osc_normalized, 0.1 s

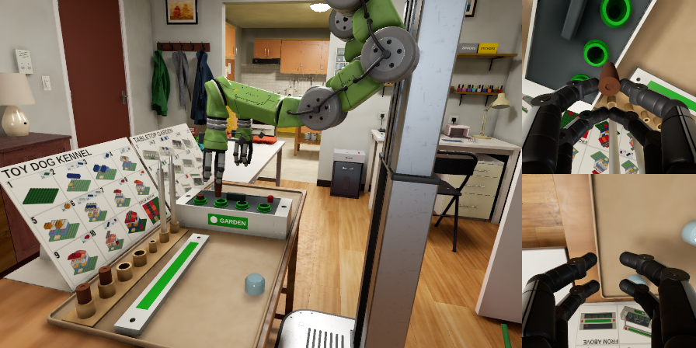R 458 -275 127, 0 0 -100, 0 100 0, 24, tips 18 -20 146, 18 20 147, -18 20 147, -18 -20 146. L 434 116 173, 9 6 -99, -49 87 1, 18, tips 19 17 146, 18 -17 146, -18 -6 143, -18 7 143. Base. Camera 82 923 453, 23 -93 -29, -97 -25 3

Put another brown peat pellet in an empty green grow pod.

[0.000, 0.000, 0.000, 0.000, 0.000, 0.000, 0.61, 0.000, 0.000, 0.000, 0.000, 0.000, 0.000, 0.000, 0.000, 0.000, 0.000, 0.000, 0.000, -0.001, -0.038, -0.020, 0.001, 0.001, 0.006, 0.95, 0.000, 0.000, 0.000, 0.000, 0.000, 0.000, 0.000, 0.000, 0.000, 0.000, 0.000, 0.000, 0.000, 0.000, 0.000]
